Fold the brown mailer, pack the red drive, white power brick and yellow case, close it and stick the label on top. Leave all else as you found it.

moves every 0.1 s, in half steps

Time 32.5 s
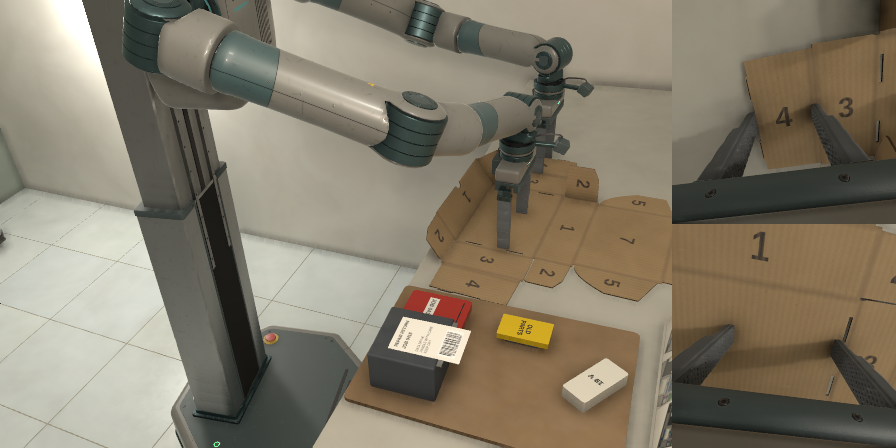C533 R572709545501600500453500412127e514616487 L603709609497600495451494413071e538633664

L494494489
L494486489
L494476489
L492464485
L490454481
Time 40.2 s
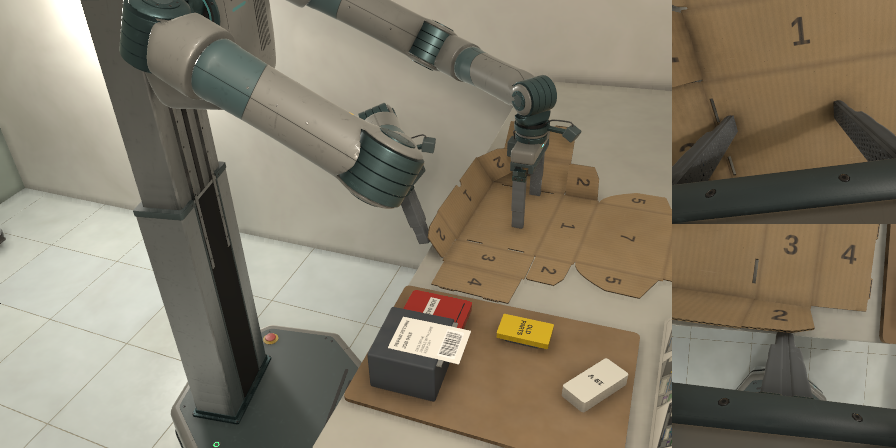C533 R525706536530594484452500412000e502620465 L583709561500600500452500412127e541637635

hold
hold
hold
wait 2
R504500498
R506500500
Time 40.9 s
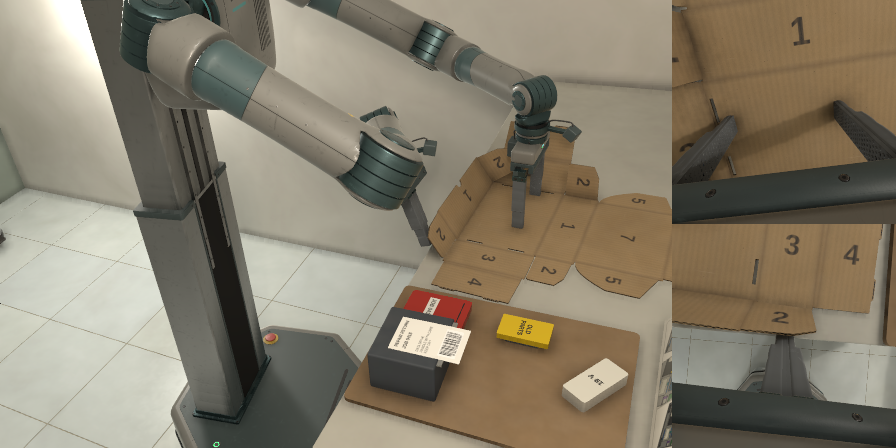C533 R526707535530594484452501412000e502620465 L583709561500600500452500412127e541637635

hold
R503500500
hold
hold
R505492488
R513484477
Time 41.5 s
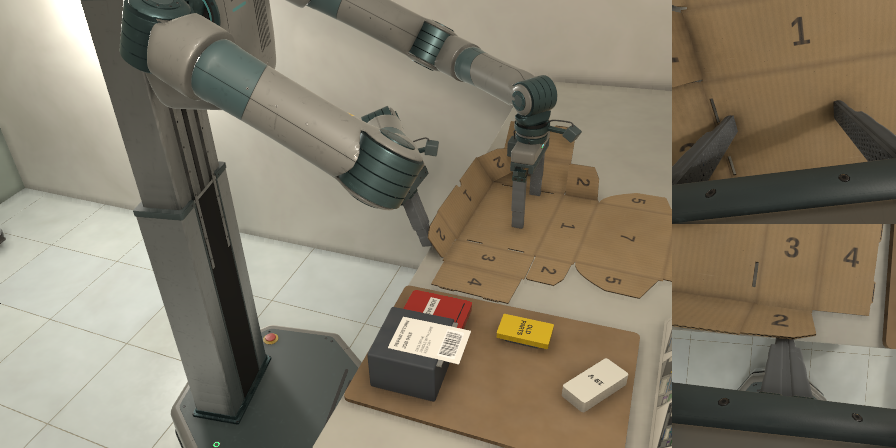C533 R527707535530594484452500412000e502620465 L583709561500600500452500412127e541637635

R525474466
R538466464
R552460469
R564456479
R571456499
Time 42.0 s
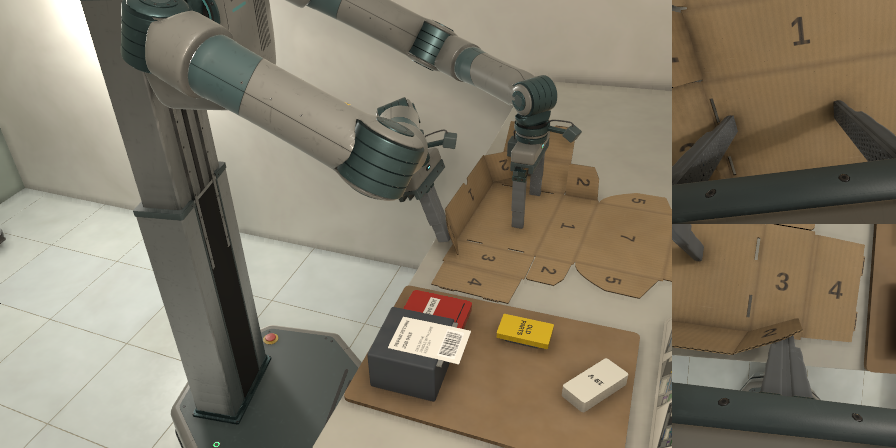C533 R536700529530594484452500412000e502613460 L583709561500600500452500412127e541637635

R576460517
R572468540
R566478559
R548492572
R534502579
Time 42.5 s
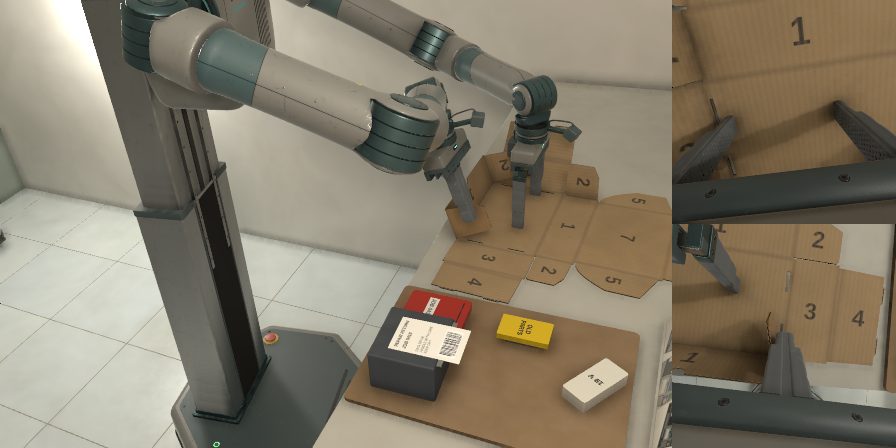C533 R549695538530594484452500412000e509608468 L583709561500600500452500412127e541637635

R516514576
R503520569
R492522554
R488512538
R492470503504498504500
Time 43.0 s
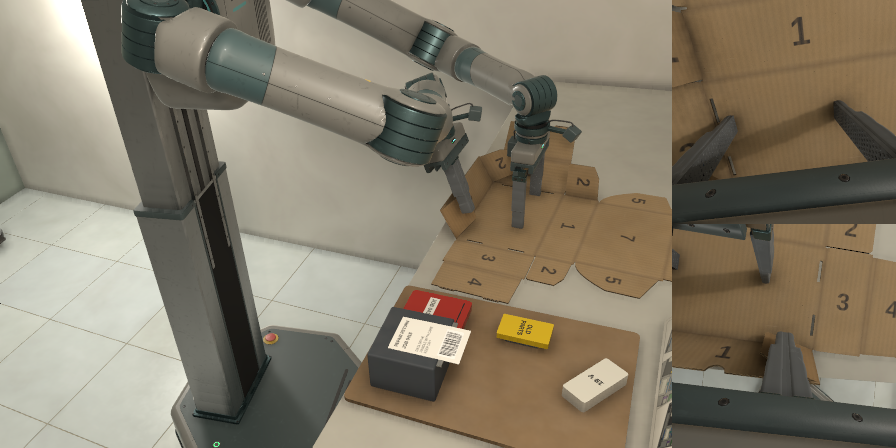C533 R549698550530594484452500412000e513612480 L583709561500600500452500412127e541637635

R497428468509498508500
R502408429513498512500
R506416403518498513514
R519452386519500517500
R535486376518500522528
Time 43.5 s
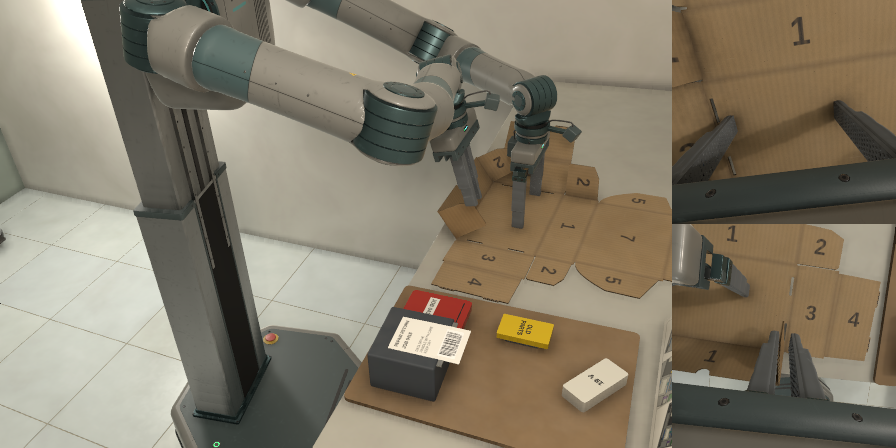C533 R550684534522597494453505412027e508602463 L583709561500600500452500412127e541637635

R552516375517500523500
R561532380515498522528
R566544396512500519500
R570552412511500515500
R576560436508500512500
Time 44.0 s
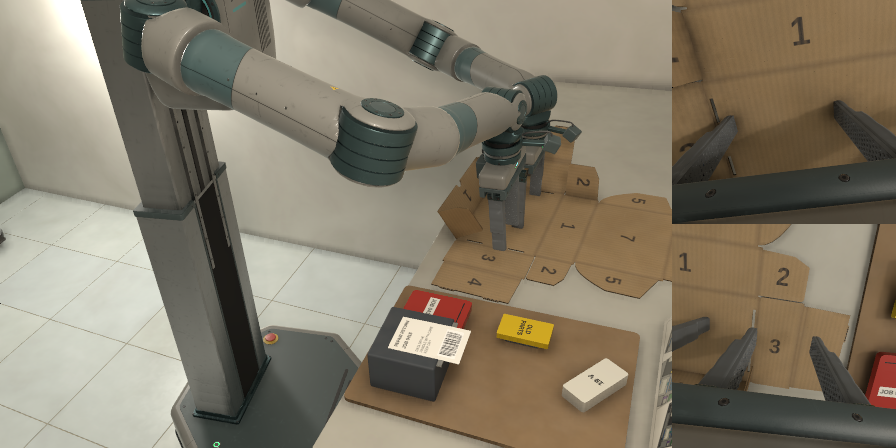C533 R563691512507600504452507413070e500602451 L583709561500600500452500412127e541637636

R580566456506500508500
R580572470503500505500
R578574479
R556562488
R532550497
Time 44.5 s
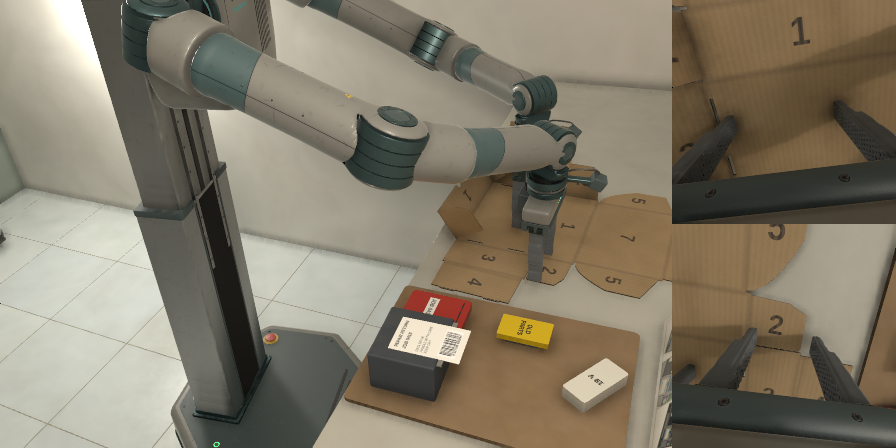C533 R577705506503600507452507413070e504610461 L583709561500600500452500412127e541637636

R514532502
R506520505
R506510511500500500500
R508504515
R506502514
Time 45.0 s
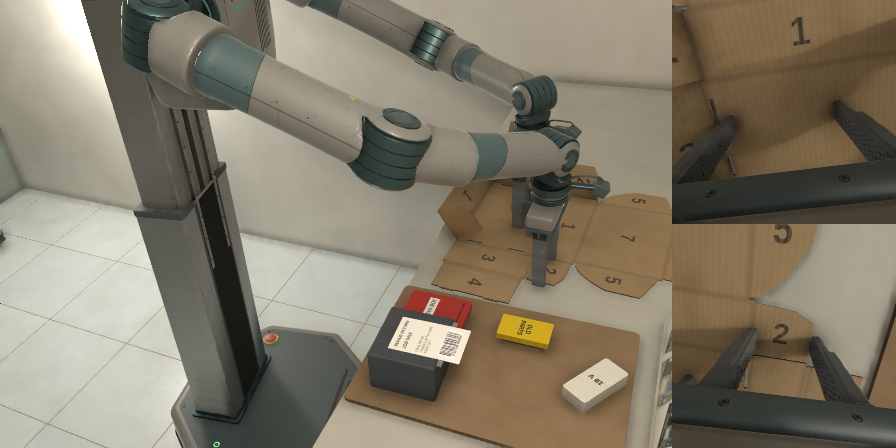C533 R579709508503600506452507413070e506612465 L583709561500600500452500412127e541637636

hold
R503500505
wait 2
R503498505
R503496505
R503494505
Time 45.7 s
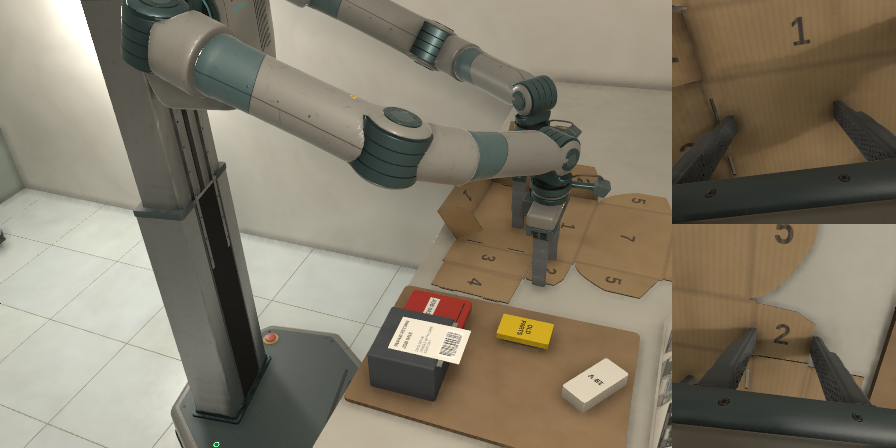C533 R579709508503600506452506413071e506612466 L583709561500600500452500412127e541637636

R503492505
R505488507
R505482507
R505472510
R506460511
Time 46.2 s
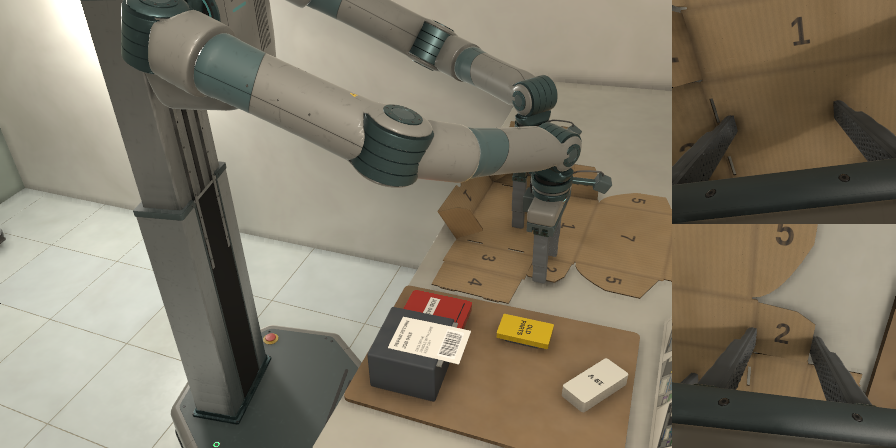C533 R579706508503600506452506413071e507611466 L583709561500600500452500412127e541637636

R508448518507498495500
R514436526511498494500
R521430540515500492500
R529430555516500491500
R537442570519500490500
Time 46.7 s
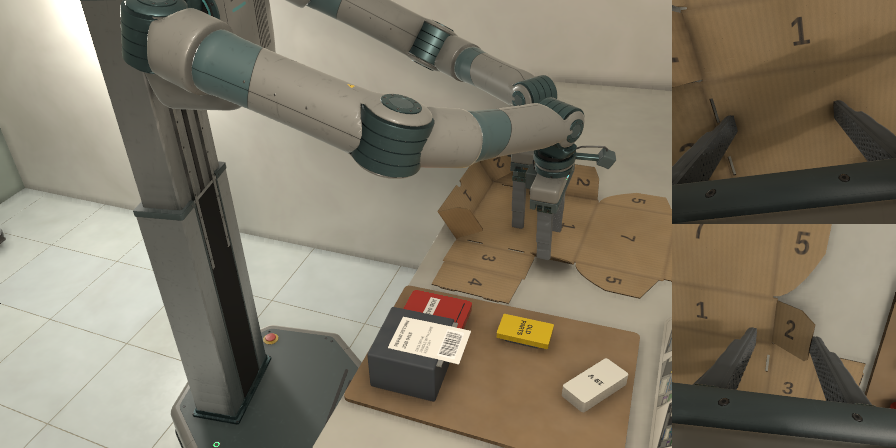C533 R581695512506599510452512413071e507606463 L583709561500600500452500412127e541637636

R543454584521500489500
R548478594521500489500
R549500595522500487500
R545528585521498489500
R538550571519500490500
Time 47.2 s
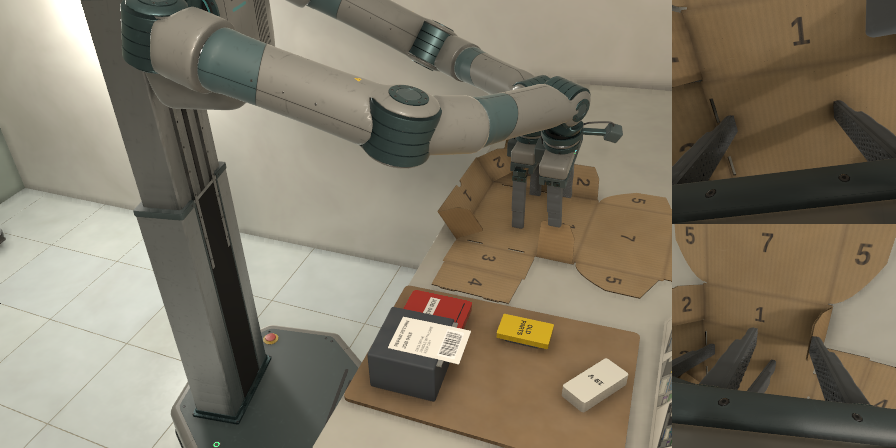C533 R591688530514596524454528416069e511607471 L583709561500600500452500412127e541637635

R527564554514500494500
R521564540
R511554526
R507542517
R502528507
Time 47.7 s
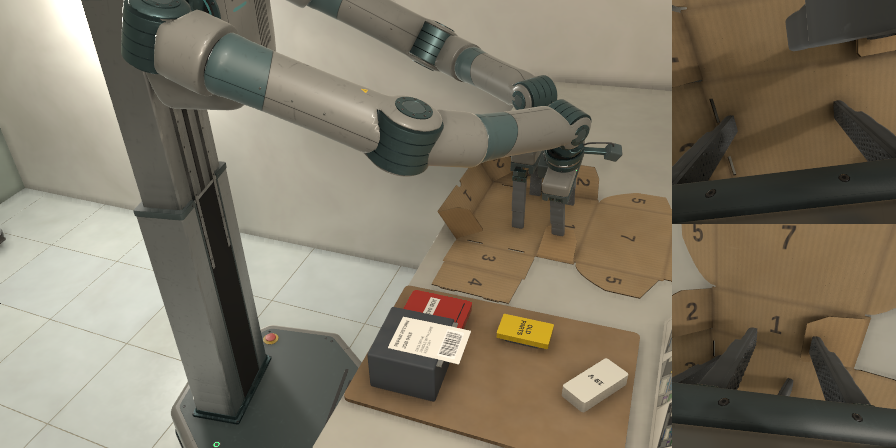C533 R596700538516594530455534418069e512615480 L583709561500600500452500412127e541637635

R500506500
R491462486499500499500
R478418467497500500500
R461398438495500503500
R441402416492500506500
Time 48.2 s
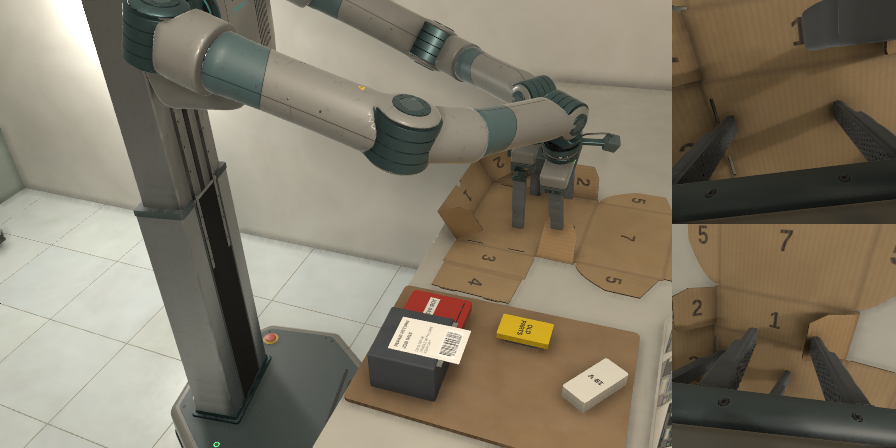C533 R593692534517594528455533417070e510610473 L583709561500600500452500412127e541637635

R418426406488500508500
R400454405486500509500
R382488413484500509500
R369514421482500511500
R369536431484500512500
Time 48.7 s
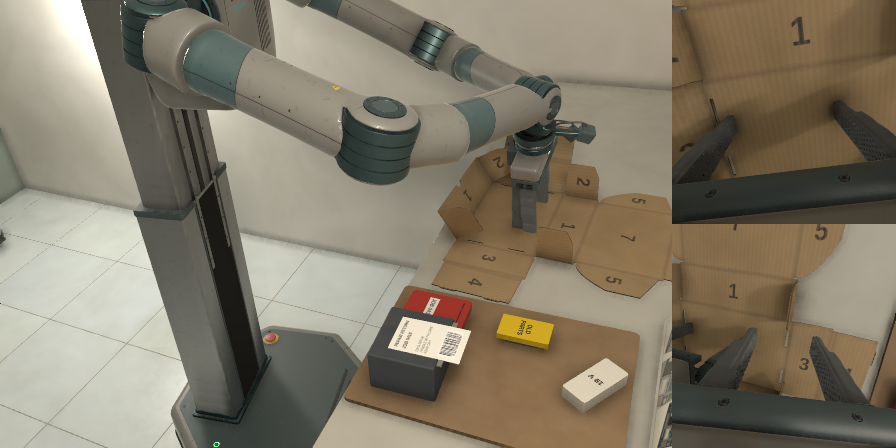C533 R573683517512597519453523415070e500602452 L583709561500600500452500412127e541637636

R375552436484500512500
R389564444486500509500
R401574449486498509500
R415582454488498508500
R427584459491500508500
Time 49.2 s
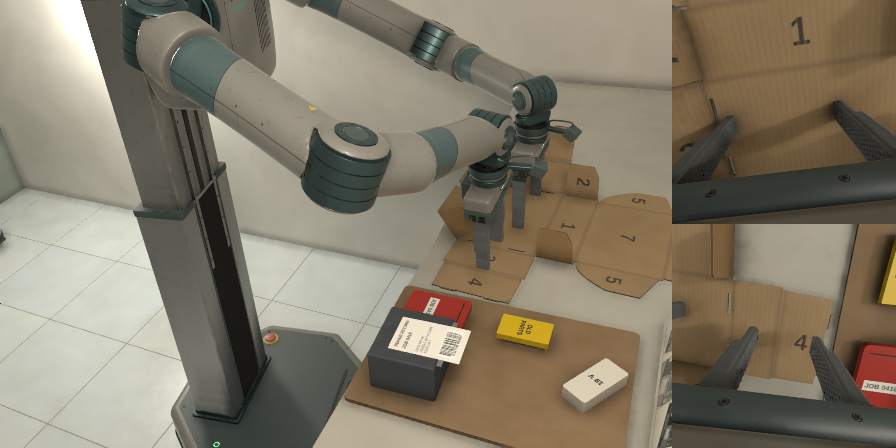C533 R551696506506599509452511413070e489606441 L583709561500600500452500412127e541637636

R450572472493500505500
R475552486
R491536498
R499526501
R500518503
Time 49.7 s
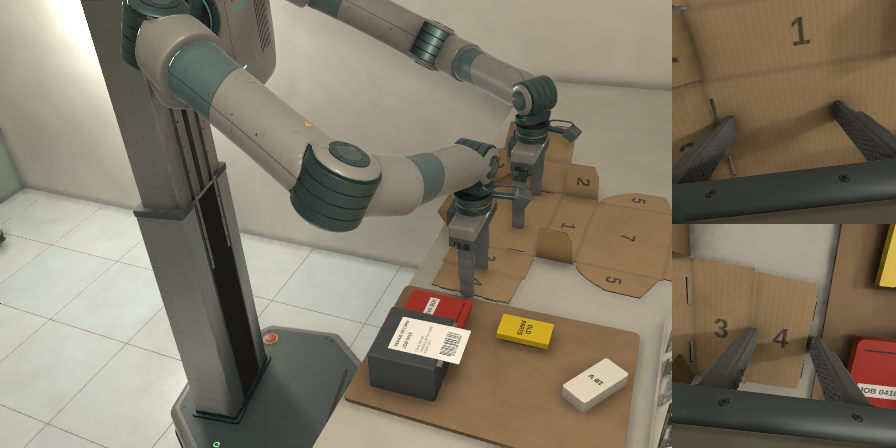C533 R544707502504600506452507413070e486611441 L583709561500600500452500412127e541637635

R502510504
R505504510
R506502511
R506500511
hold
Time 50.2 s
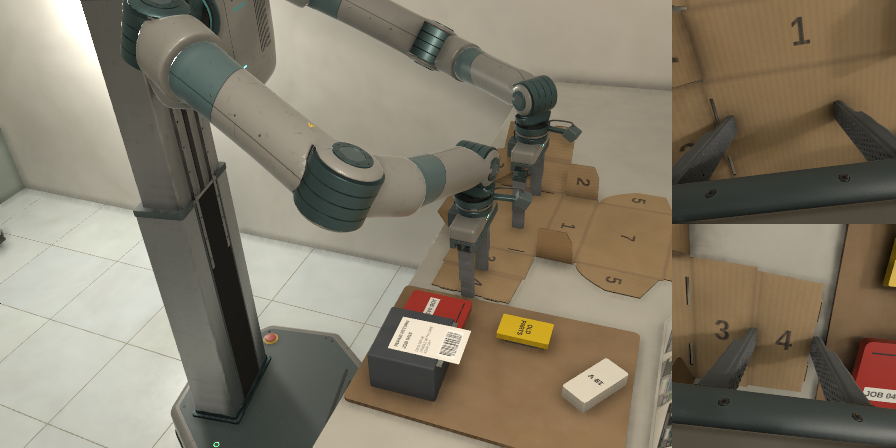C533 R545709503504600506452507413071e487612442 L583709561500600500452500412127e541637635

hold
hold
R504496504
R504492504
R504484504
R505476507
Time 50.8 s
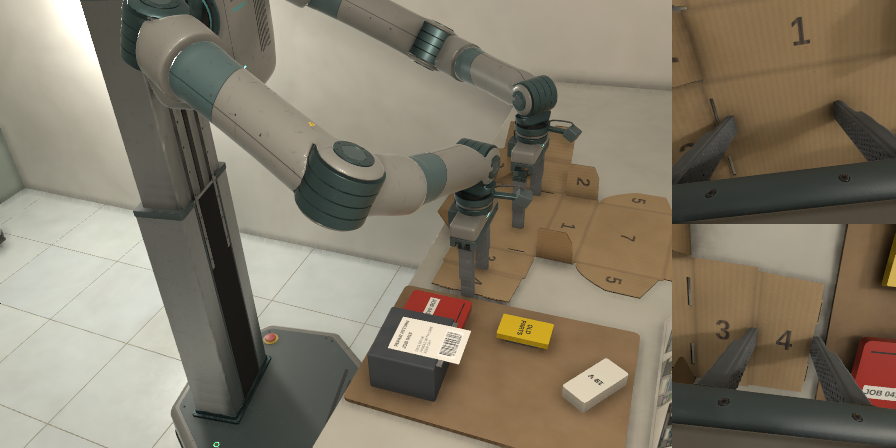C533 R545707503503600506452506413071e488612442 L583709561500600500452500412127e541637636

R508464509
R509452514
R516442525
R517440532
R511466518
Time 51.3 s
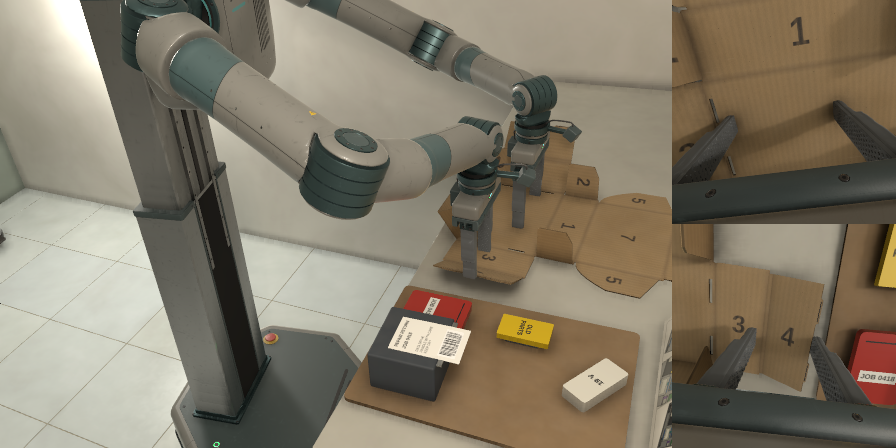C533 R546698506503600505452506413071e490607442 L583709561500600500452500412126e541637635

R500500497
R490536478
R486558471
R489558479
R494548489
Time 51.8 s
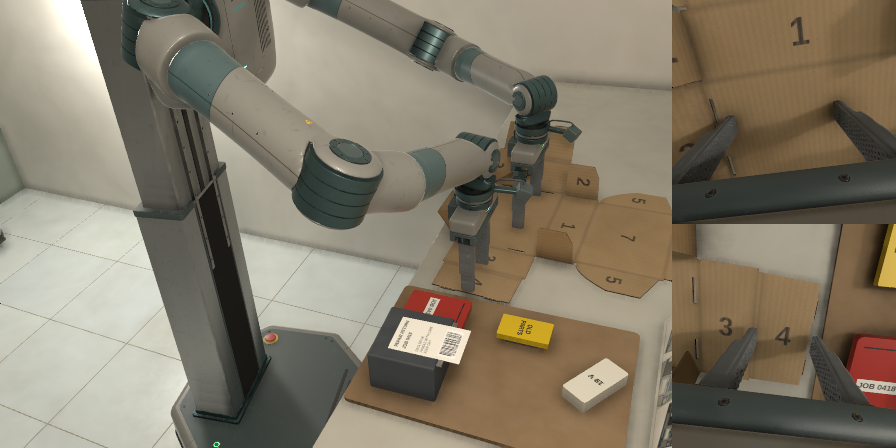C533 R545705503504600506452507412070e487610441 L583709561500600500452500412126e541637635

R503528503
R505512512
R508496515
R506486514
R506472511
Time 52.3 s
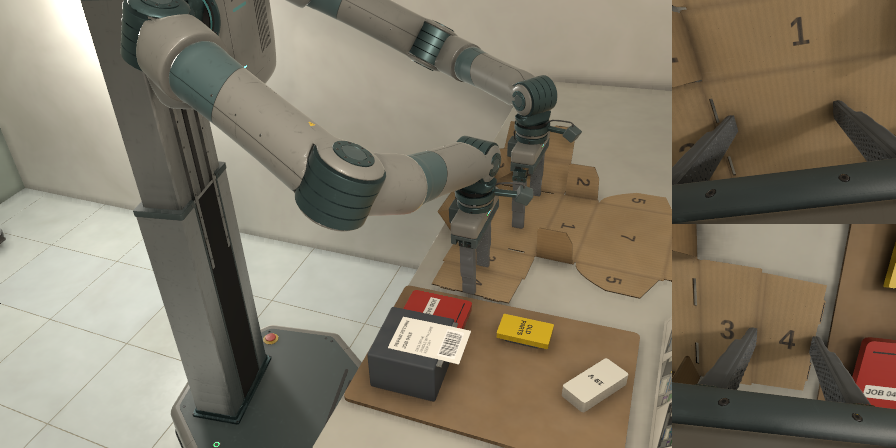C533 R546706504504600506452507413070e488612442 L583709561500600500452500412126e541637635

R506460511
R508442515504500498500e510468495
R511430521507500498500 Le500502497
R517418529510500495500
R521412540512500495494
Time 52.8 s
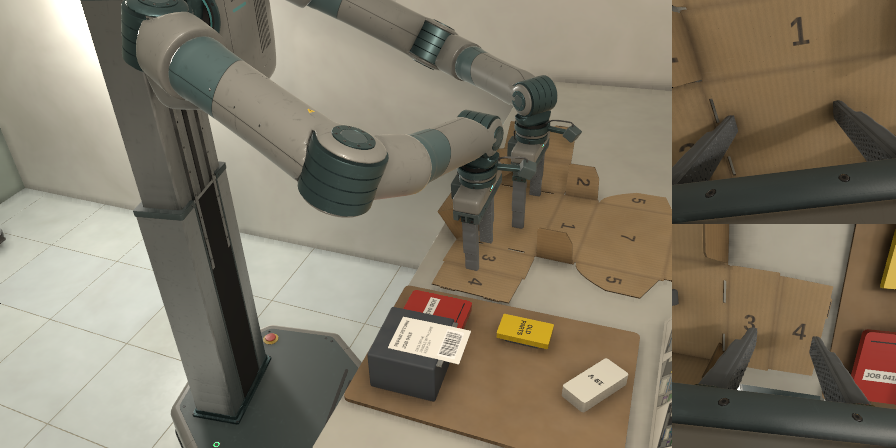C533 R548694508506599510452511413070e489606441 L583709561500600500452500412126e542636636

R527410551514500494500
R530412559514500494484
R535420566514500494500
R538432571514500494483
R540448578511500494500
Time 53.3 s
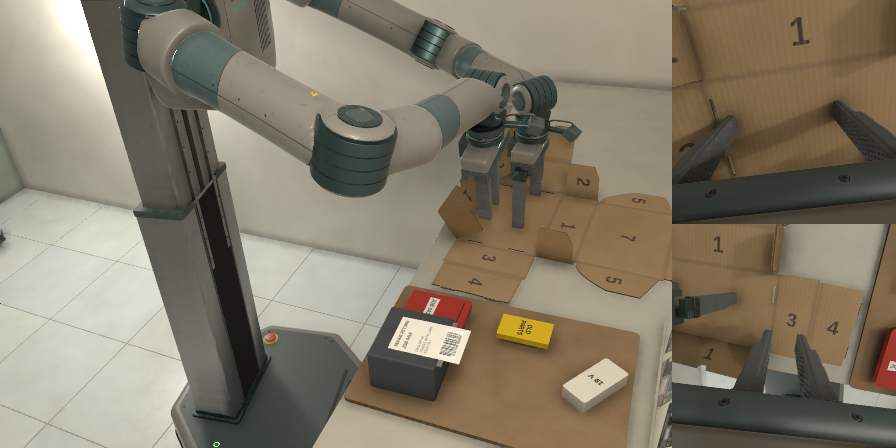C533 R555677521510598519453522414030e493600443 L583709561500600500452500412126e542636636

R543464581507500495490
R545482588
R546496587
R533502565
R519502536
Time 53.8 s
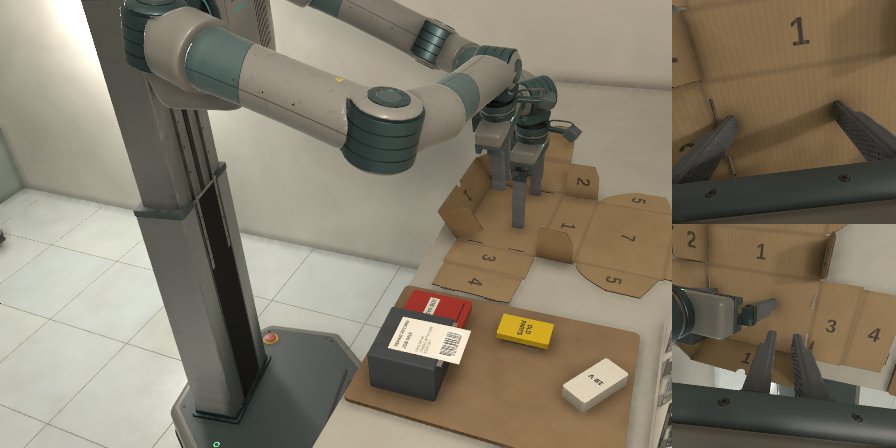C533 R563674536512597521453524415020e503600455 L583709561500600500452500412126e542636636

hold
hold
hold
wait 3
R500502500
hold
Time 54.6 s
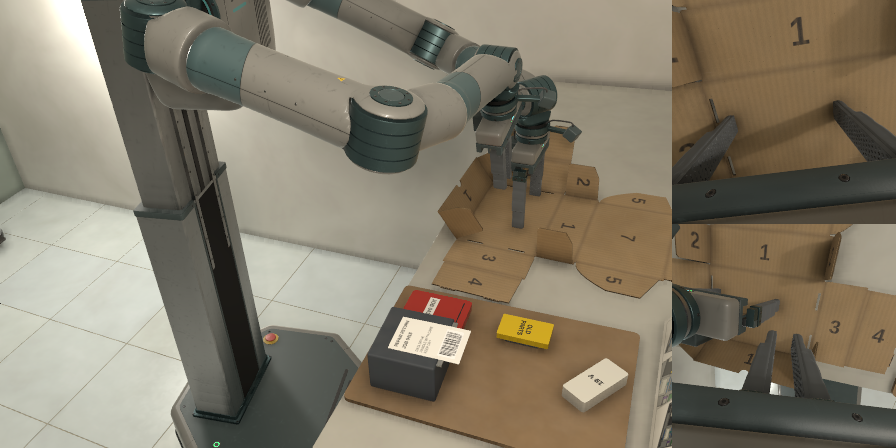C533 R564674537512597521453524415020e504600456 L583709561500600500452500412126e542636636

hold
hold
R476508452496500502510
R452516406492500506532
R435526372488500508500e439492419
R430534371488500508518e436492421
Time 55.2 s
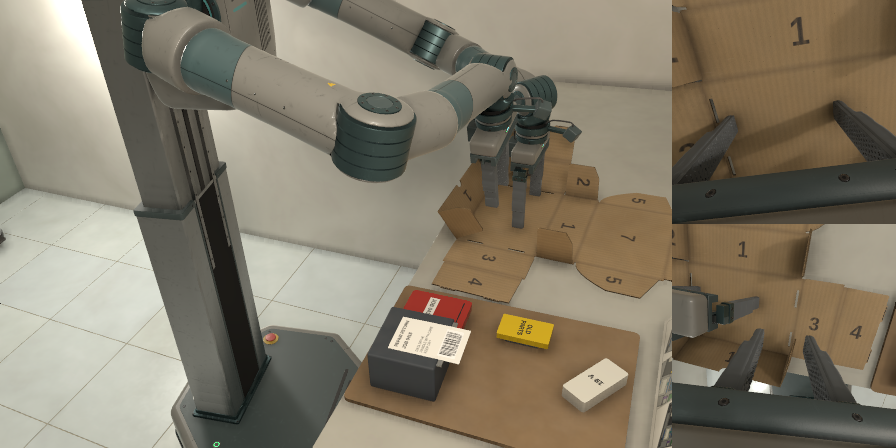C533 R558677526510598518453520414052e498600449 L583709561500600500452500412126e542636636

R438548386488500508500
R448562405489500506500
R460582427489500506500
R470596444489500506500
R476606455490498505500
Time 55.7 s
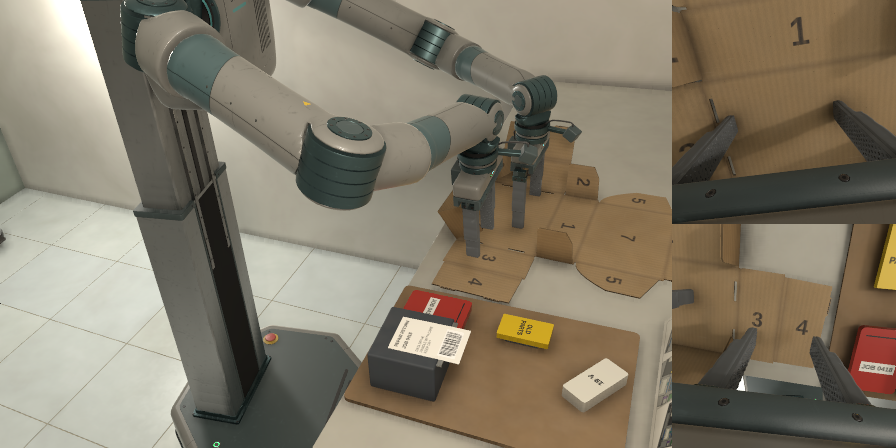C533 R547690507506599510452512413070e488603439 L583709561500600500452500412126e542636636

R479606460492500503500
R486586474495500503500
R494560486
R497538497
R500526500
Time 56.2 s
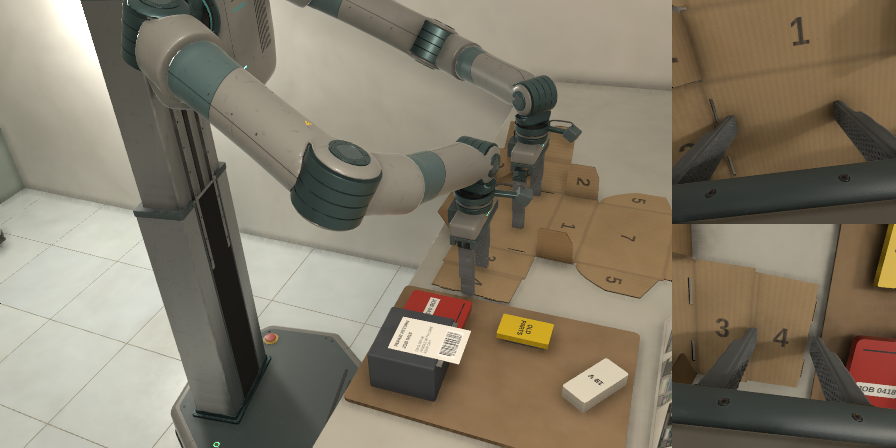C533 R545706502503600507452507413070e486611440 L583709561500600500452500412126e542636636

R500518503
R503510505
R505504510
R508502512
hold
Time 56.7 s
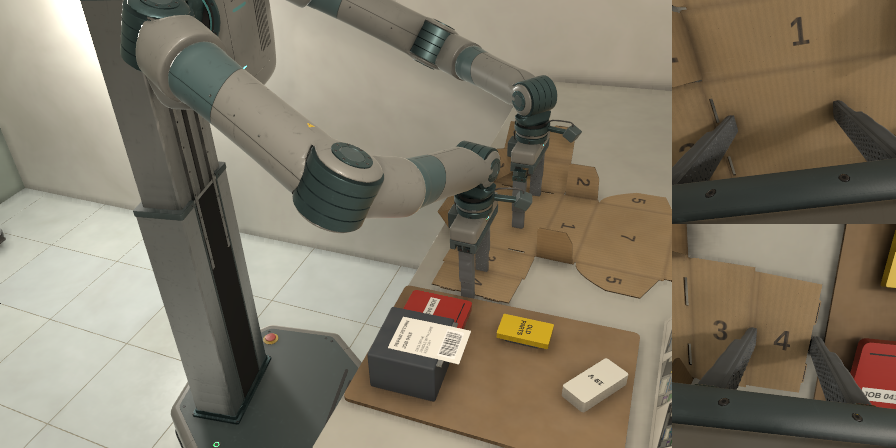C533 R545709503503600506452507412071e487612442 L583709561500600500452500412126e542636636

hold
hold
R505498507
R505492510
R505486510
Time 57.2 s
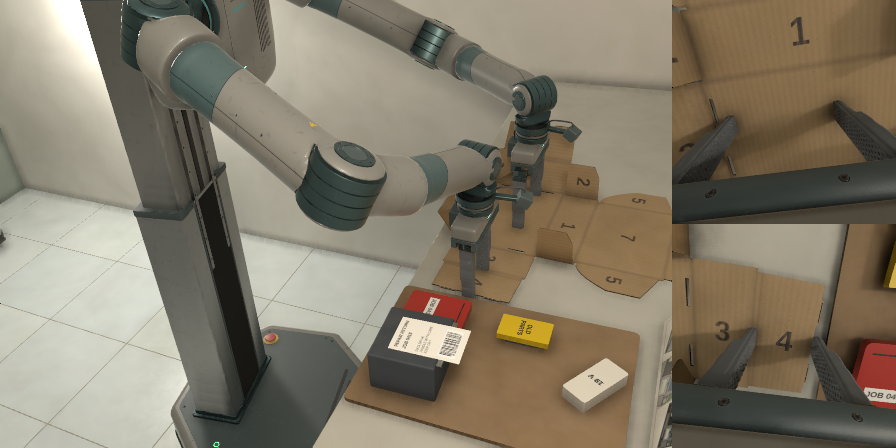C533 R545708503503600505452506413072e488612443 L583709561500600500452500412126e542636636

R505476510
R508464512
R509454516
R516444527
R517442532
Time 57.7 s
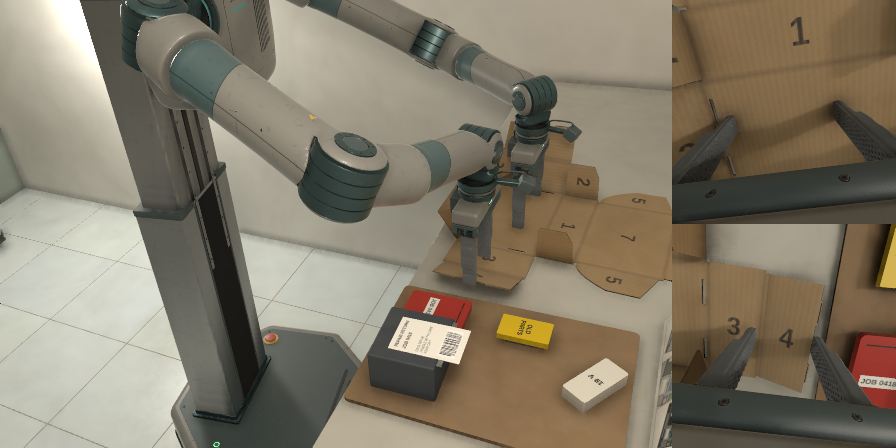C533 R546701505503600505452506413073e489609442 L583709561500600500452500412126e542636636

R511464518
R498498496
R489534477
R484556470
R489558477
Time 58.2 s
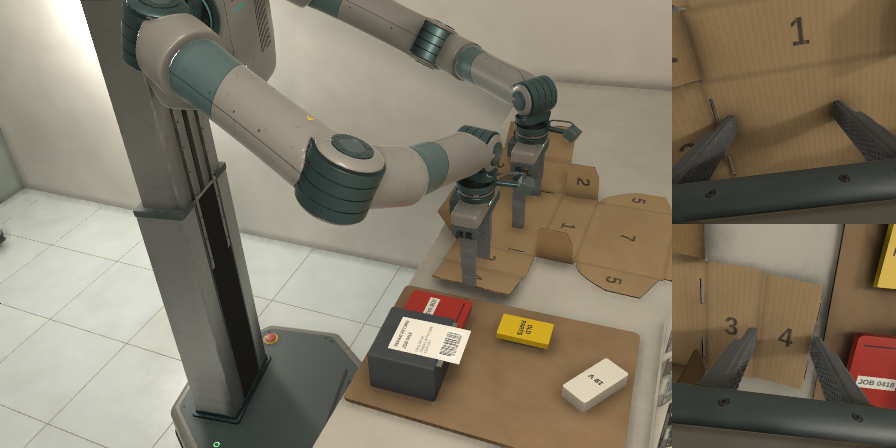C533 R545703503503600506452507412070e488609441 L583709561500600500452500412126e542636636

R494548489
R502528504
R505512512
R508496515
R508486512
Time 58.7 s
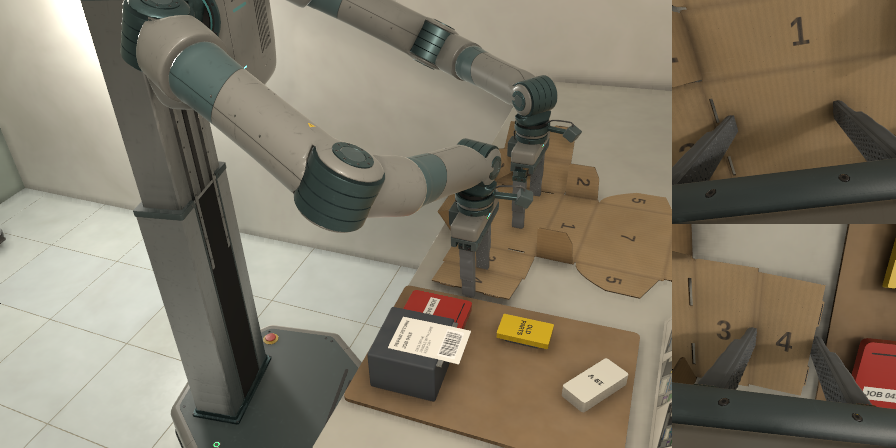C533 R545708504503600506452507412071e487612442 L583709561500600500452500412126e542636636

R508472512
R508458515501500499500
R511442521505500497500e510468495
R514428526507500495500
R519416536511500494500
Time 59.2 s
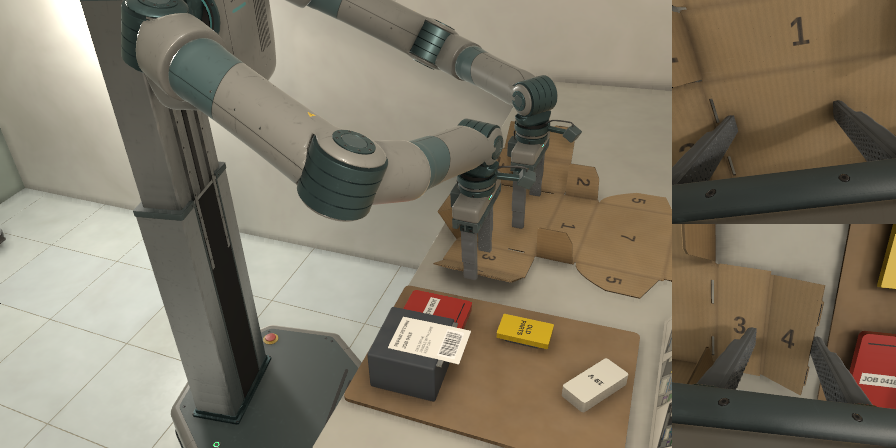C533 R547698506504600508452509413071e489607441 L583709561500600500452500412126e542636636

R524410545512500492492
R530408556515500492500
R533410565515498492483
R538418571515498492500
R538430574515500492483
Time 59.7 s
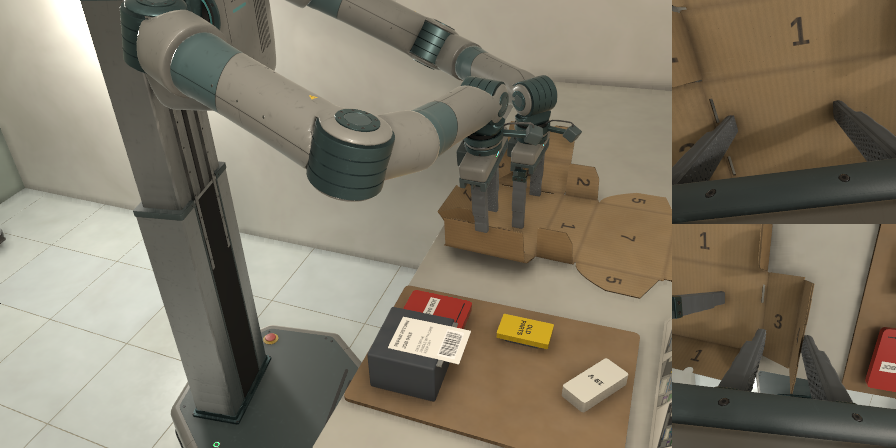C533 R553680518509598517453519414035e492601442 L583709561500600500452500412126e542636636

R541446577511500494500
R543462581508500497489
R546480589
R546494589
R535502566501500499500
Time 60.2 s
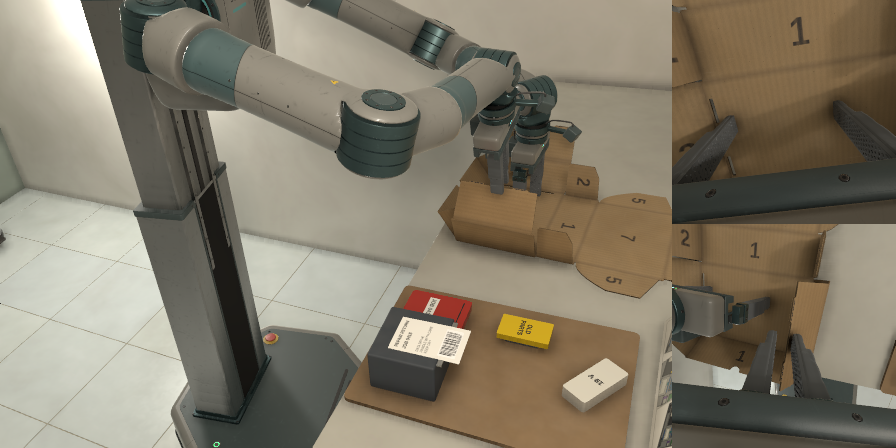C533 R562674534511597521453524415020e502599452 L583709561500600500452500412126e542636636

hold
R506502514
hold
hold
hold
hold
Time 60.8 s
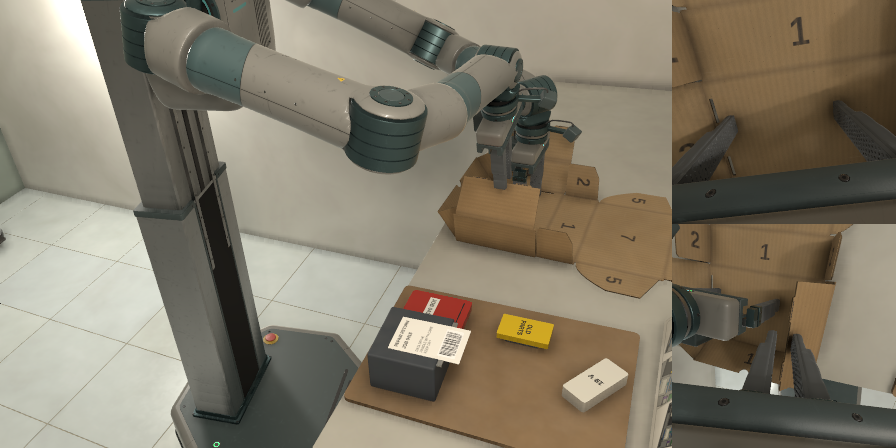C533 R564674537512597521454525415019e504600456 L583709561500600500452500412126e542636636

hold
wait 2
R494472476500510503500
R490446451500526506518
R501448436501552511500
R515472438501574517536
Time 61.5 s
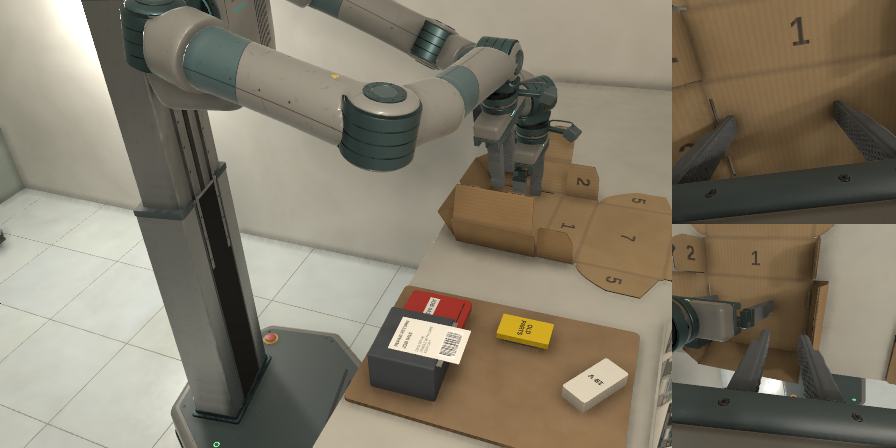C533 R563668532512597520443524421037e502596452 L583709561500600500452500412126e542636636

R528498442503590521500e498492496
R535512448503598521520
R541522454503600521500
R543532461504602520519
R546542469505602518500
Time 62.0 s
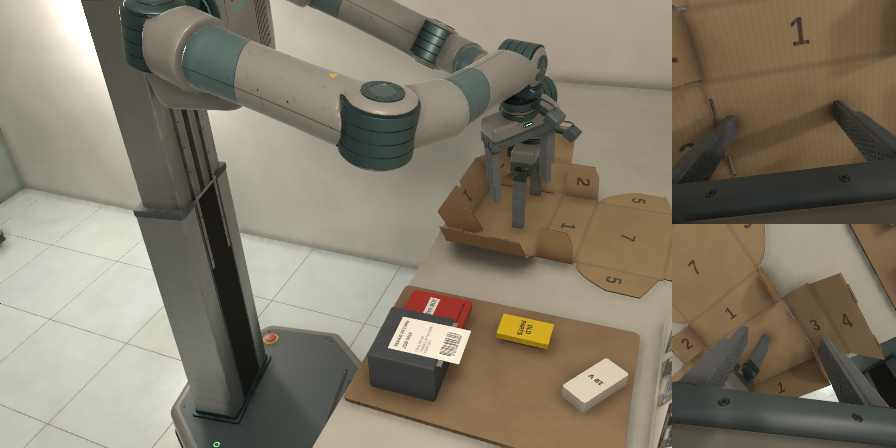C533 R570670521509598516404513475099e502597452 L583709561500600500452500412126e542636636

R548552479505602518519
R547558483505596515500
R543564488504588514509
R532572491503566508500
R521578495502544504500
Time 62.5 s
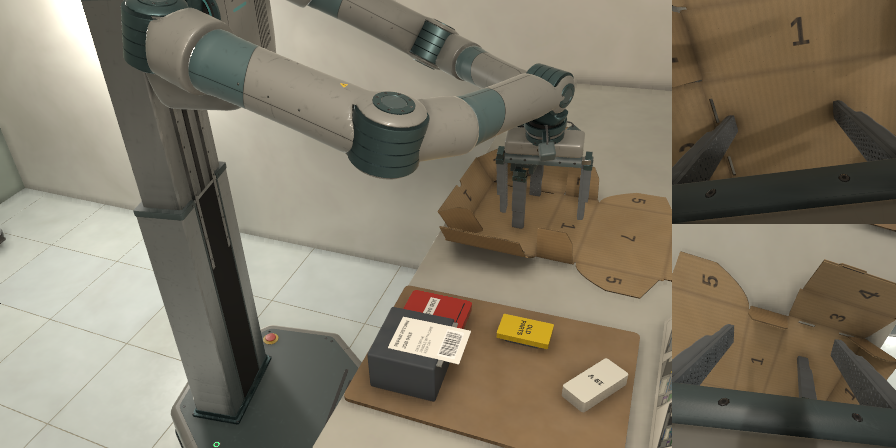C533 R579682517507599514408501539128e505604459 L583709561500600500452500412126e542636636

R508584497
R501582499
R497560500500502500500
R499534501
hold
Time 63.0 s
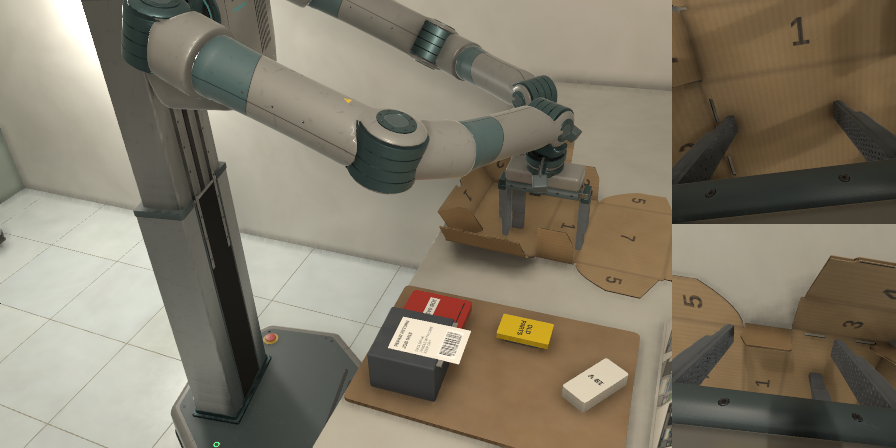C533 R579696517508599514412500548128e505612463 L583709561500600500452500412126e542636636

hold
hold
hold
R492500503
R486500506
R479494508501500501500
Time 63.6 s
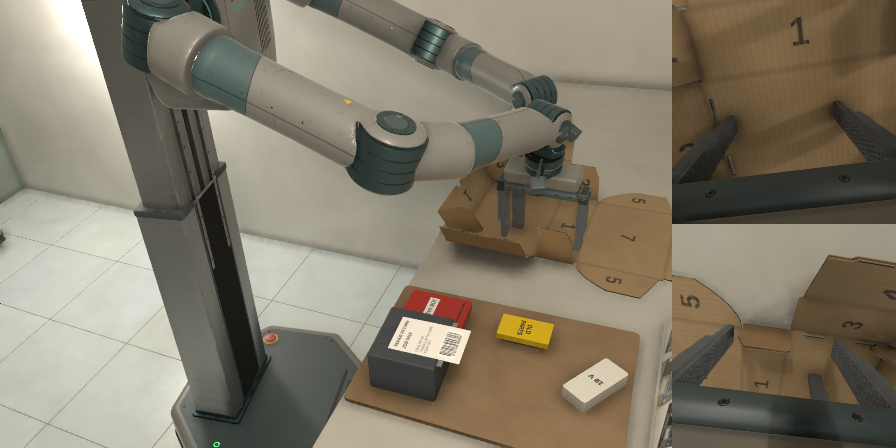C533 R579697518508599514412500548128e504612462 L583709561500600500452500412126e542636636

R477484511502500504500
R470468516503500508500
R460458524506498514500
R449454533508498515500
R441458539509498516500
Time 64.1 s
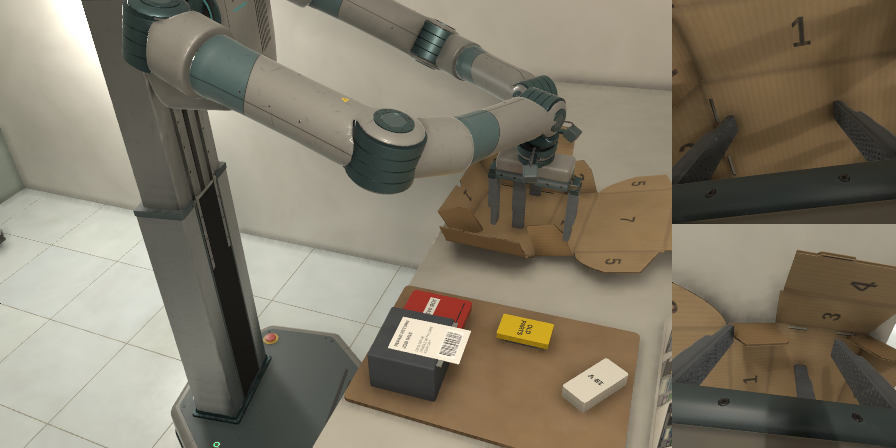C533 R573691521503599516412495548128e504610460 L583709561500600500452500412126e542636636

R434468543508498515500
R433482545507498517500
R434494543506498514500
R439504542506498514500
R444514536506498514500
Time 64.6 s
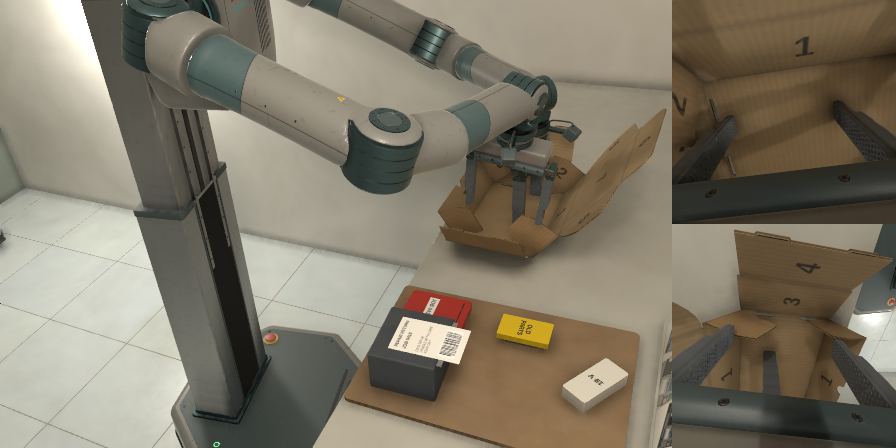C533 R562686529497598520413487547128e502609458 L583709561500600500452500412126e542636636

R452520530
R464526519499500501500
R478528510494500492500
R493524502
R503518497497500497486
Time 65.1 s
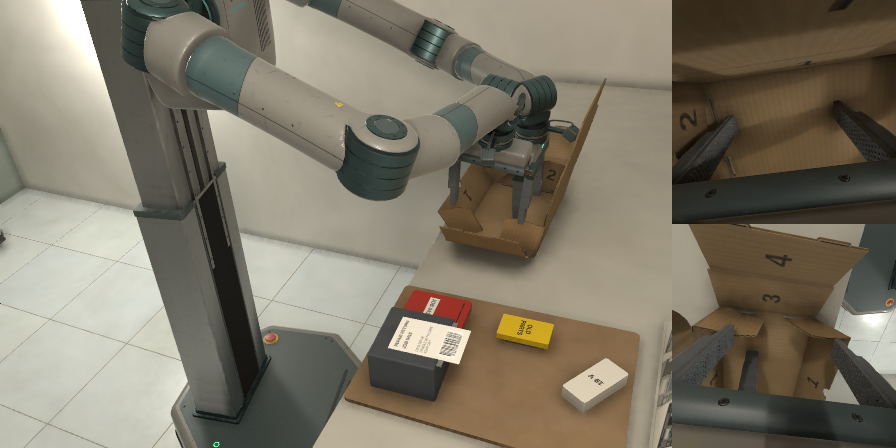C533 R556688533499598519412490547127e501611457 L583709561500600500452500412126e542636636

R511516494
R514514494502500504486
R517516493500500503500
R517516493499500499487
R517520493496502496500
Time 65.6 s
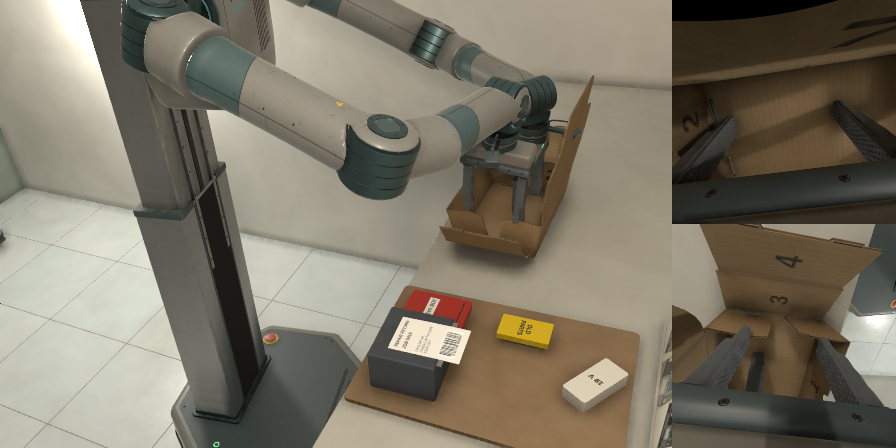C533 R558689532500598518412491547084e502611458 L583709561500600500452500412126e542636635

R514520496495502493487
R510526495494502489500
R504524498494500489484
R500528497495500490500e499508501
R499520501 L497516503
